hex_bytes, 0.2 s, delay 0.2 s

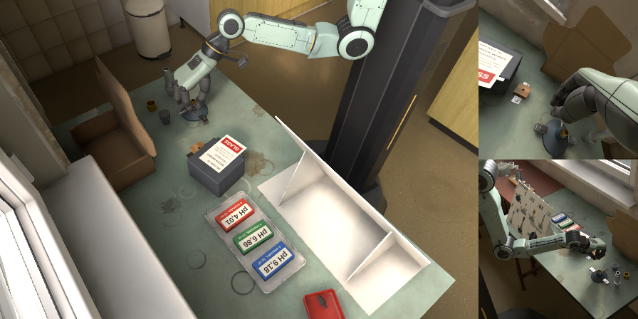R -139 764 773, -7 100 -5, -86 -9 -50, 1, tips 20 46 149, 31 65 150, 8 66 150, -14 51 68. Camera 855, 0 80 60, 100 0 0

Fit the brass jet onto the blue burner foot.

6FC7AA8157FA7F188DFFF800800800800800800800800800800800800
